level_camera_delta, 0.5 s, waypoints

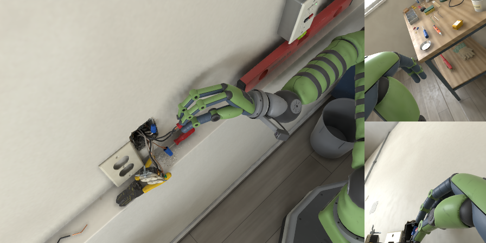R -28 575 284, -92 12 -38, -22 -95 23, 15, tips 15 27 146, 23 56 144, 6 57 144. L 221 562 -234, 0 100 0, 75 0 66, 118, tips 15 27 141, 23 -110 144, 6 -110 144. Camera 688, -6 89 45, 100 6 0

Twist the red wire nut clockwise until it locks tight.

R500497500468516482485t500509500i499493498m500495499 L500500500500500500500
